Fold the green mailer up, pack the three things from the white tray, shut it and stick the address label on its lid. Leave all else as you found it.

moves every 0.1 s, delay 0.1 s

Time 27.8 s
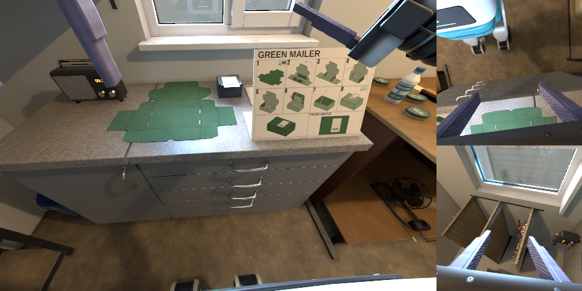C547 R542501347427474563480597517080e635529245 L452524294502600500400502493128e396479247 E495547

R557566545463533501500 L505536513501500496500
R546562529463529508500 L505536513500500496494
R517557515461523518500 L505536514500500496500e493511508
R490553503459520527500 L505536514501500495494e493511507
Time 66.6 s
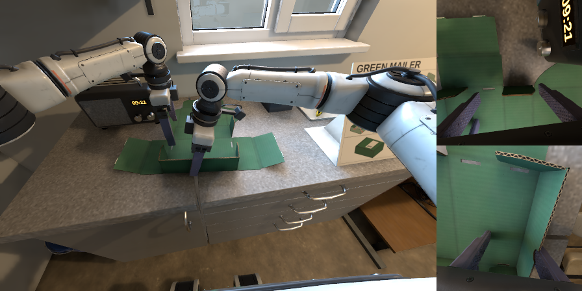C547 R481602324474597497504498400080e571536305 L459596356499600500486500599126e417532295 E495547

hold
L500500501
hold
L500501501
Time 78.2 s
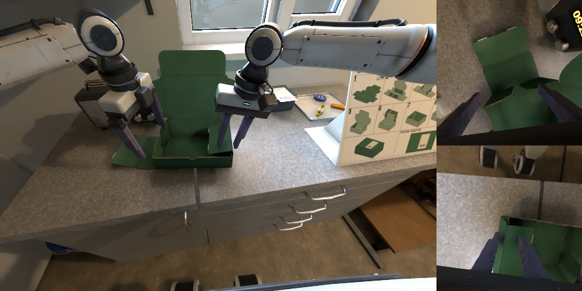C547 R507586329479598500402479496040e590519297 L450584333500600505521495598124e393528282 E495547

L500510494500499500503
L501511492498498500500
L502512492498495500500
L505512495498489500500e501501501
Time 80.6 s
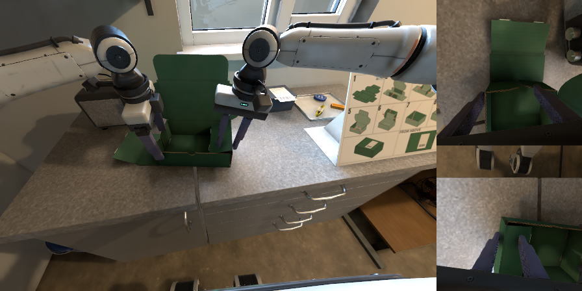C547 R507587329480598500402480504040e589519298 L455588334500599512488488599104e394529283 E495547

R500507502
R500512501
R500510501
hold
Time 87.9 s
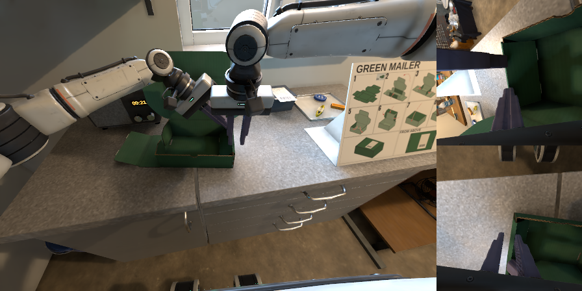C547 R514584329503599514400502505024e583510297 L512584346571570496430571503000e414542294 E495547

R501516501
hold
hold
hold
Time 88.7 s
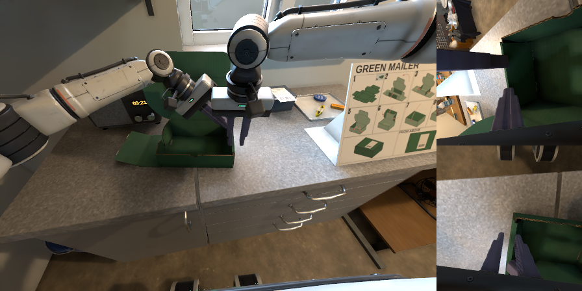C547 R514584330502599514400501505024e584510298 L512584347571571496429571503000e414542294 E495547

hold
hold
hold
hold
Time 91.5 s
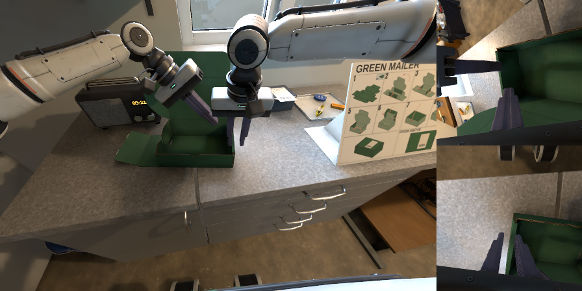C547 R514585330502599514400501505024e584510297 L495576344560580497420560502000e407533291 E495547

L436502491499501510500e470488480
L435503491499501510500
L435503491499501510500
L435504491500500510500
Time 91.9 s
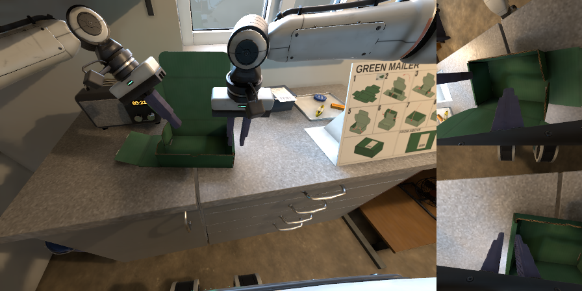C547 R514585329502599514400501505023e584510297 L463576339546589497411546503000e390528281 E495547

L436505491500500510500e477496478
L436510491499501511500e481496480
L436515492499501513500e483498480
L437521492500500515500e485500482
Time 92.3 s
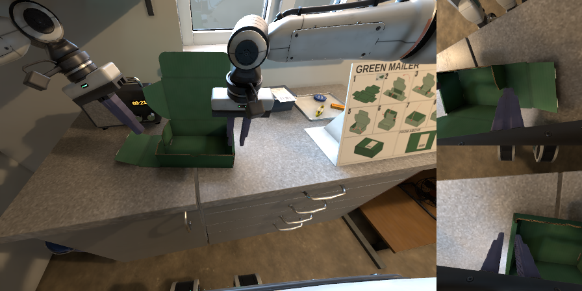C547 R514585329502599514400501505024e584510298 L439579336533594498406533503000e383528273 E495547

L440526493500500515500e487503484
L452538495499501514500e491507489
L466546497500501511500
L484541498500500504500
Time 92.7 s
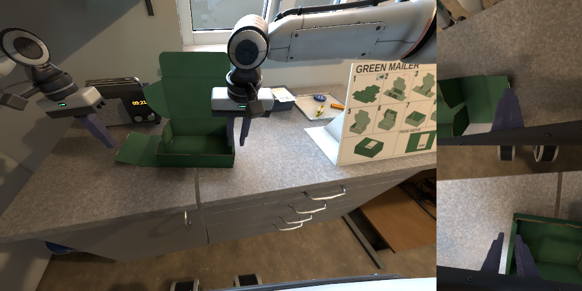C547 R514585329502599514400501505024e584510297 L414595332512599498401512504000e376531265 E495547

L497531500500500498500
L506517501500500494500
L511505501500499492500
L514495502499499487500
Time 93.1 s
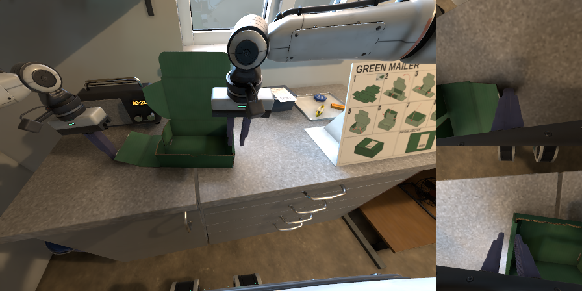C547 R514585329502599514400501505023e584510297 L415603332518598498402518504000e375534264 E495547

L516490502499500482500
L520488501500500478500
L524488501499500476500
L526488501499500478500
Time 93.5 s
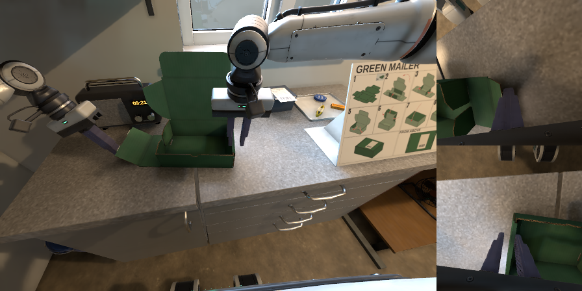C547 R514585330502599514400501505024e584510298 L423597332548588497412548503000e373538261 E495547

L526487502500499483530
L520487501500499489500e499500499
L514487501500500494540
L512487501500500496540
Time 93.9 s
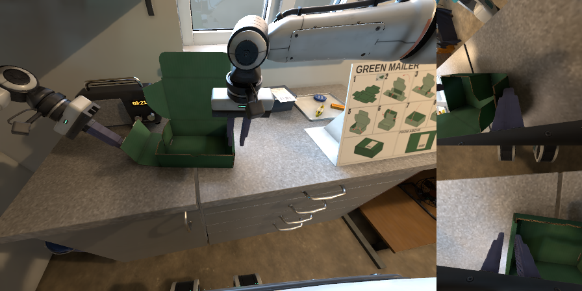C547 R514585329502599514400501505023e584511297 L431592332563578497422563502000e373540261 E495547

L513488501499500496540
L517490502499500495530
L522493502500500494500
L530498501500500493500
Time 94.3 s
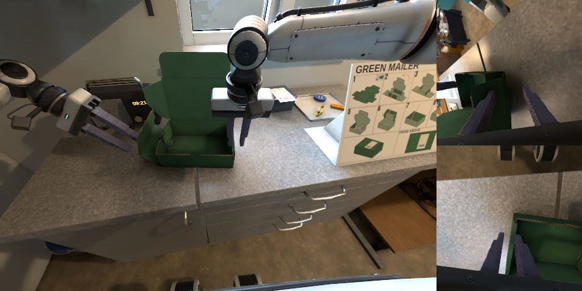C547 R514585330502599514400501505024e584511298 L437586331568573496427568502059e373540261 E495547

L536501501499500492500
L536503501499500496500
L532504501500500502485e506496510
L528505500500500510500
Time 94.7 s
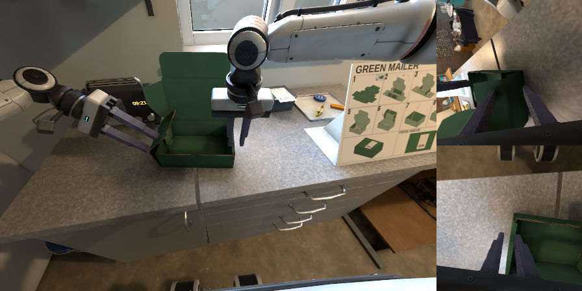C547 R514585330502599514400501505023e584511298 L452586331574567496433574502060e374542263 E495547

L524506500500501517500
L515510500500501523500
L505516501500501528500
L504520501500501530500
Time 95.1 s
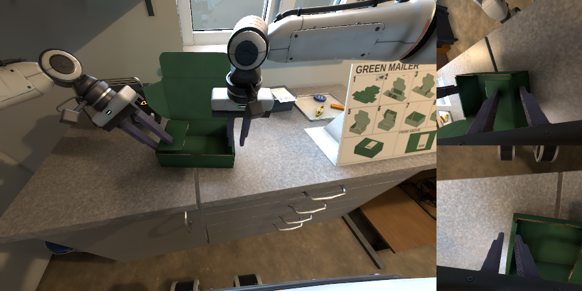C547 R514585330502599514400502505023e584511298 L460588331553585497415553503045e380535270 E495547

L503521501500500530494e533477529
L501523500500501532500e542475531
L501527500499501533500
L496522501500500529500
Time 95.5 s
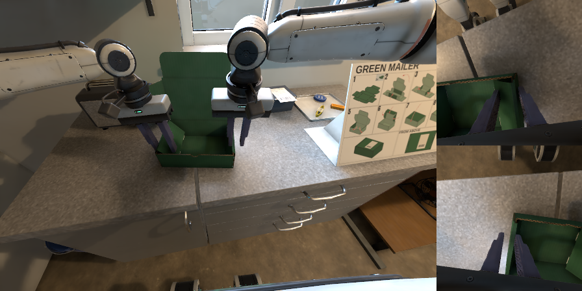C547 R514585330502599514400502505023e584510298 L459594331507600498400507504040e394524283 E495547

R500512501499500499500 L491519501501500522490
R498505501497500500500 L494512501501501513490
R496496502496499502500 L501509501501501504490
R495488503496499504500 L502507500502501500490
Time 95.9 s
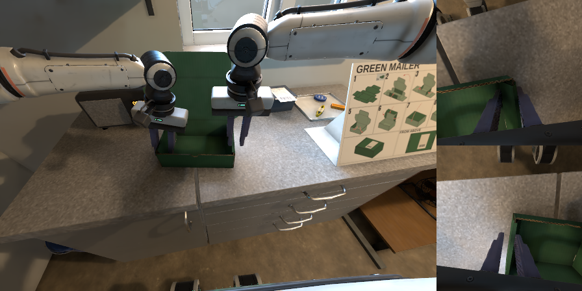C547 R514584329501599511400501505024e583511297 L456598331480598500402480504031e408520290 E495547

R491482503496499505492 L499504499503501500490
R474487508497499511500 L497502500504501501490
R457495515498499518486 L495501501506501501490
R449499518498499521500e490517509 L495501501507501501490
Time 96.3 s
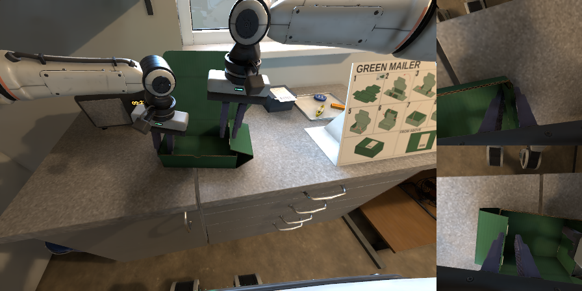C547 R505579332488599506401487503020e583512298 L456599330480598506402480504022e407520289 E495547

R447498518498500522497e490517508 L496500500506501500490
R447498518499500522500 L497501500504500497490
R449499519499500522495 L497502501502500495491
R448501518499500521500 L496504501500500496492
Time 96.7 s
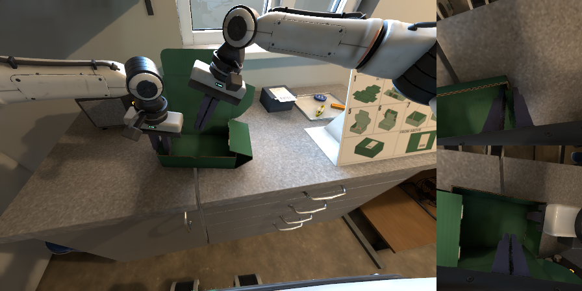C547 R482578340457590503410457503000e578520302 L456599330488598513401488504014e401520286 E495547

R449503516499500519500 L498503501500500496493
R450508513500500516500e477524506 L498504500500500496494
R454512510501500512500e475521504 L497504500500499496495
R472510505501500507500e484512502 L499501501
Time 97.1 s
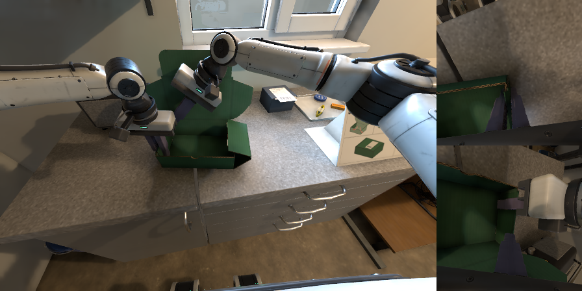C547 R461580347436576501424436503000e569532305 L456600330501599511400500504008e394523282 E495547

R490504502e496505500 L499501501501500501500
hold
hold
hold
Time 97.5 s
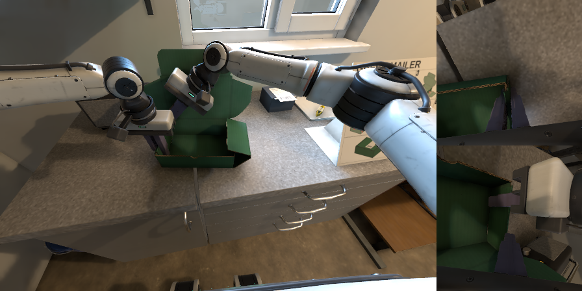C547 R456581348432574502426432503000e564535306 L456599330501599512400500504008e393523281 E495547

hold
R501501499
hold
hold
hold
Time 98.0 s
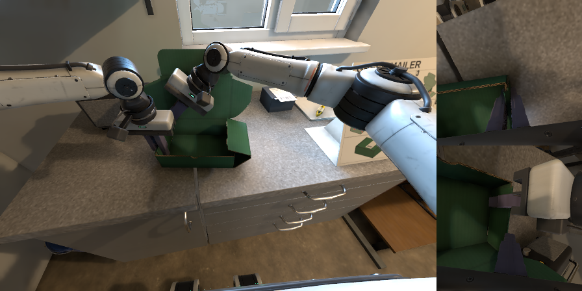C547 R456582347432574502426432503000e565535306 L456599330501599512400500504008e393523281 E495547

R500509500 L500501501501500500509
R500517500
R501521500 L500502501
R502523499
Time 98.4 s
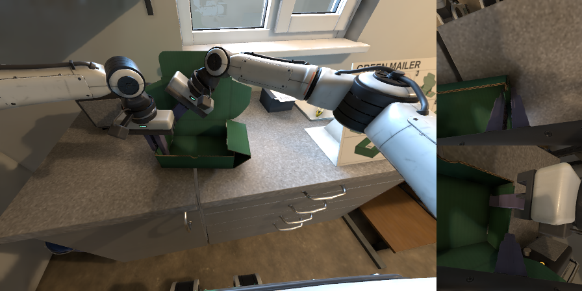C547 R456583348431572503428431503000e565536306 L456600330500600509400500503008e394523282 E495547

R502526499 L500502502
R502529498 L500503502501500500509
R502529498
L500504502e499498499
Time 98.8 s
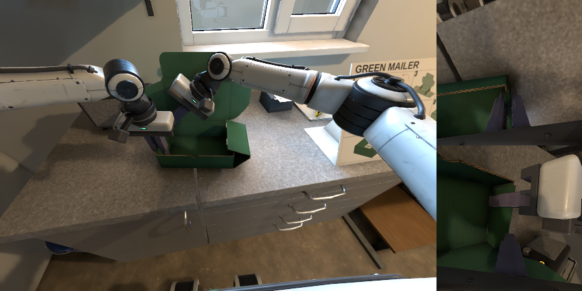C547 R455584349429570503430429503000e566539306 L456600331500599513400500503009e393524282 E495547

L500505502e499498499
hold
L500506501
L500506501
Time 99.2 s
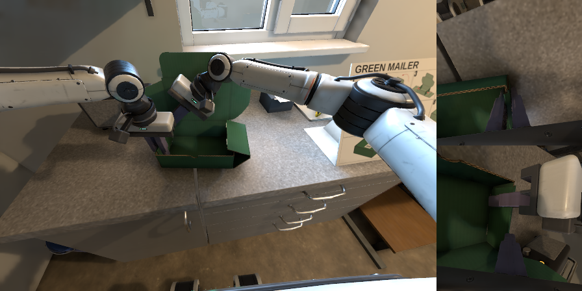C547 R455584349429570503430429503000e566539306 L456600331500599513400500503009e393523282 E495547

hold
hold
hold
R502529499
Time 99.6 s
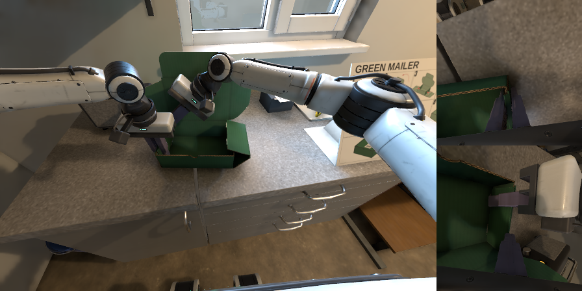C547 R456584349429570503430429503000e566539306 L456601331500599513400500503009e393523282 E495547

R502530499
R502531499
hold
R502532499
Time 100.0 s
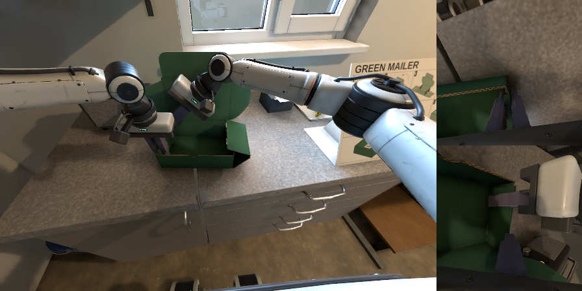C547 R455584349428570503430428503000e567540307 L455601331500599513400500503009e393523282 E495547

hold
hold
hold
hold
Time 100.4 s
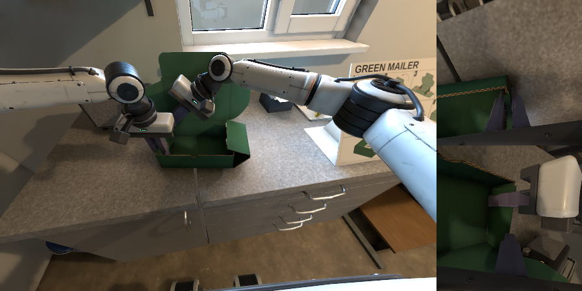C547 R455584349428570503431428503000e567540307 L455601331500599513400500503009e393523282 E495547

hold
hold
hold
hold
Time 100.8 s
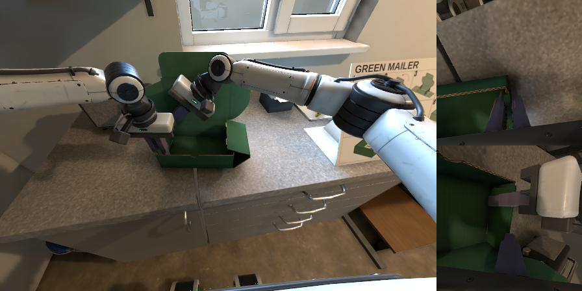C547 R456584349428570503430428502000e567540306 L455601331500599513400500503009e393523282 E495547

R502523499 L500503502499501500490
R502516499 L500503502499501500515
R501514498 L500503502
L500503502500500499500
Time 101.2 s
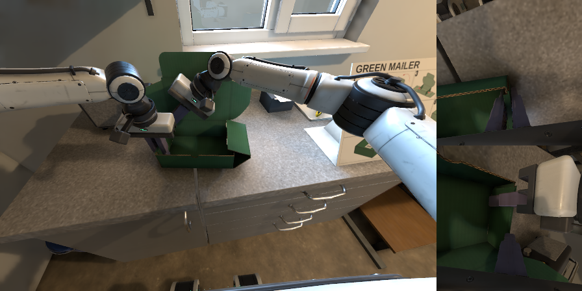C547 R456584348430571502429430503000e566539306 L456601330500599512400500504009e393523282 E495547

hold
hold
hold
L500497501
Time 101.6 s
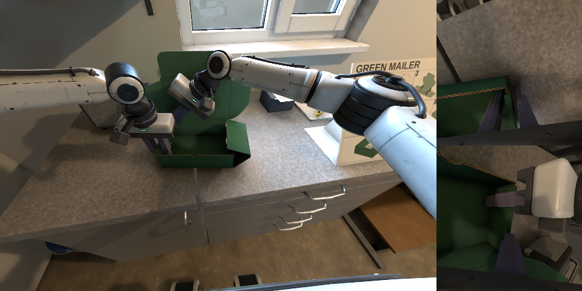C547 R456584348430572503428430503000e566538306 L456602330501599512400500504024e393524282 E495547

L499480499
L499462497
L499454495
L498458496e500479493
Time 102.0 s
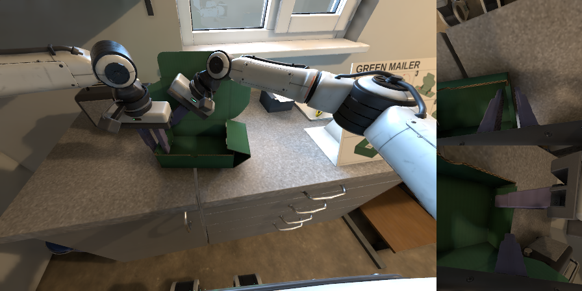C547 R456584348431572503428430503000e566538306 L456590329501599513400500504024e392520280 E495547

L492477504
L487497510
L490510508
L496514503
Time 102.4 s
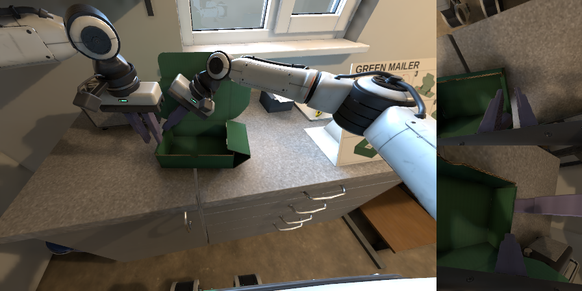C547 R456584348431572503428430503000e566538306 L452582331501599513400500504024e391515278 E495547

L500516501
L500515501
L499515501
hold
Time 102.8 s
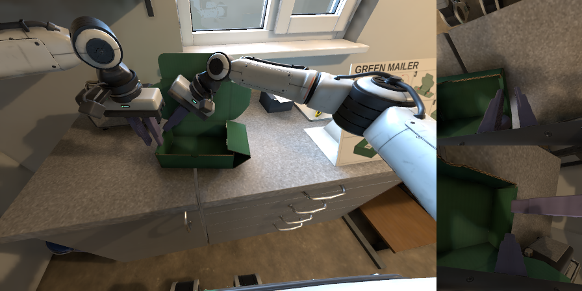C547 R456585348431572503428431502000e566539307 L452585331502599513400501504024e390518278 E495547

hold
R516495494499498494500
R536480489499496490510e521475497
R551473489500497490509e534471493
R560483488500499491529e543478489
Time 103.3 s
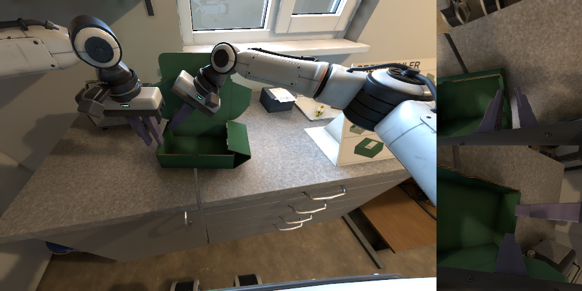C547 R464581345436577501423436501000e571534305 L453585331502599513400502504024e391518278 E495547

R563490486499500494500e551488484
R563493484499500497538e553495480
R562495484499499499500e554502475
R562495485499499501540e553506470
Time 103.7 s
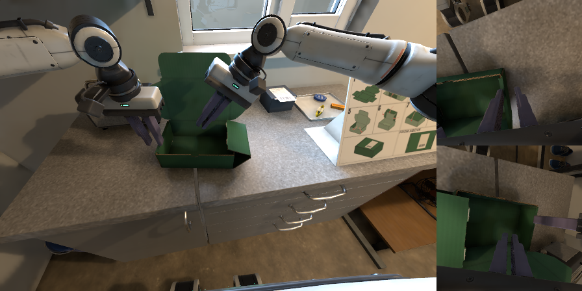C547 R491575338443582501418443501014e592527298 L453585331502599513400502504024e391518278 E495547

R562498486499499505521e554512463
R559503487499499508506e551516458
R548517490499499511500e542522459
R532529493499500512500e531523466
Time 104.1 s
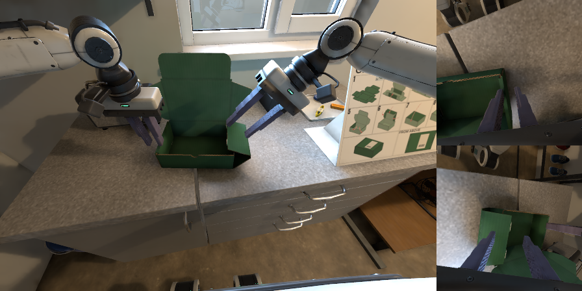C547 R517574331437578501422437500060e616532282 L453585331502599513400502504024e390518278 E495547

R508532497499500508500
R486525500499500504500
R473515500499499500500
R471507501499500497485
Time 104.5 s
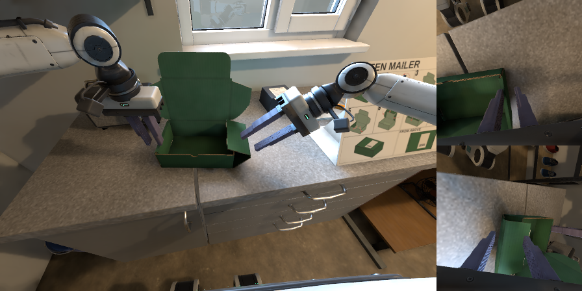C547 R522585329427569500431427500060e622540274 L453584331502599513400502504024e391517278 E495547

R472503501500500491500
R475504501500500484500
R485508501500500477500
R495514501500500472500e461471529
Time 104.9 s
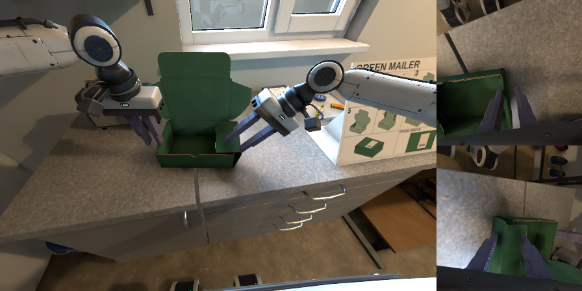C547 R510587328437578499422437500046e613536285 L453584331502599513400502504024e391517278 E495547

R499516502501500471500e455469527
R499517502501500470494
R501518501500500468500
R503518501500500467500
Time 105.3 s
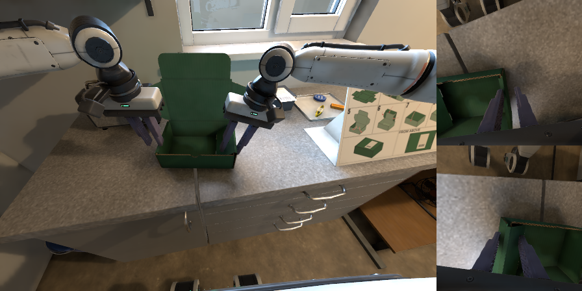C547 R509593329476597500403476500040e593524298 L453585331502599513400502504024e391518278 E495547

R507516502501500471500
R511514502501500477500
R508509502500500487500
R503504501
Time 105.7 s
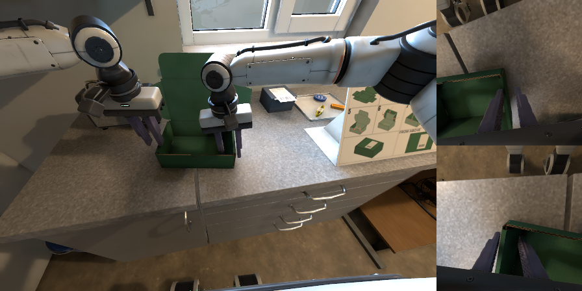C547 R512599328519598500402519500040e569520304 L453585331502599513400502504024e391518278 E495547

hold
hold
hold
hold
R499501502
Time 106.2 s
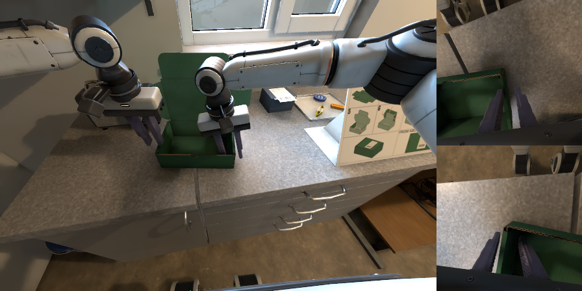C547 R513600328523597500403523500040e567520304 L453585331502599513400502504024e391518278 E495547

R499502503
hold
hold
hold
R500501501501500499480 L504507502498499499500
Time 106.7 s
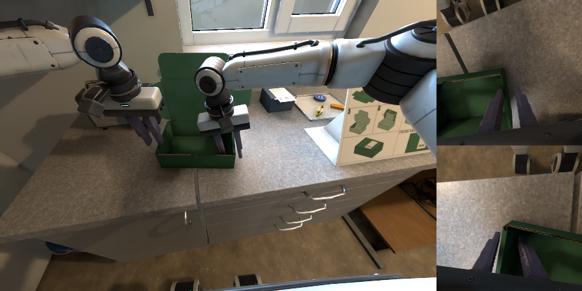C547 R513600329523597500403523500040e567521304 L453585331502599513400502504024e391518278 E495547

R500501501502500499460 L510501503497499497497
R500501501502501500500e500495499 L515494503497499496500
R500500500502501500500 L519488503497499495491
R501500499504499500500 L530488508497500489500
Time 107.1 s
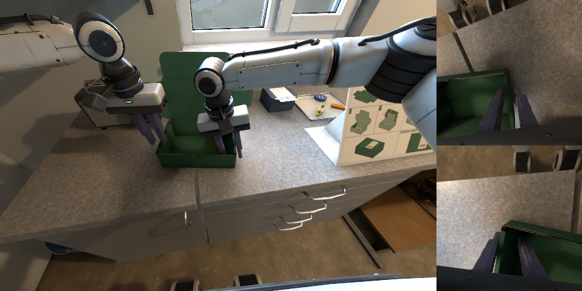C547 R513600329523597502403523501028e567519303 L456583331506599508400506503024e393518279 E495547

R505502499506498499500 L543493514497501482494e511509511
R506504499506498496500 L549496517497501479500e512513512
R507505499506498494500 L551495517498500479497e513517513
R507505500504498496500 L551494516498500479500e514519513
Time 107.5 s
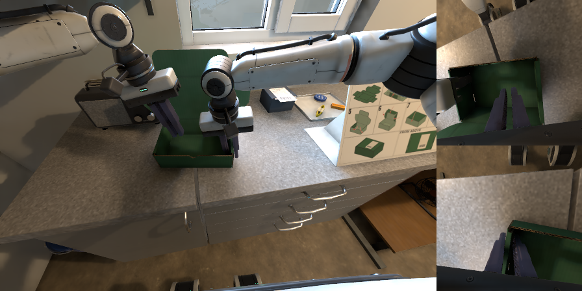C547 R512599329517598509401517502017e572517302 L473579336529596503404529502010e398521284 E495547

R507505500502499499500 L550494516497501479495e516520513
R507505500500499501500 L550497516498501480500e518521513
R506506500500499501500 L550501514498500482500
R505507500500500500500 L549506511499499485500
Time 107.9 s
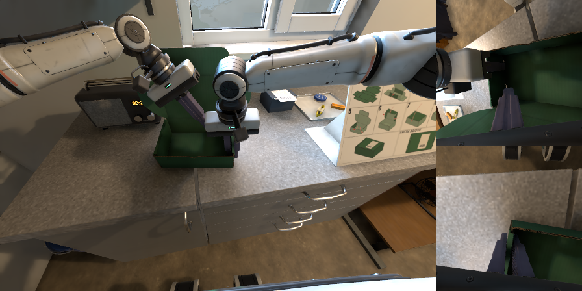C547 R512598329507599513400507502010e579518301 L496577342556583498417556501000e406529290 E495547

R503505499500500500500 L545510508500499489500
R502503500501500499500 L527508504501500494500
L509503501501500497500
hold
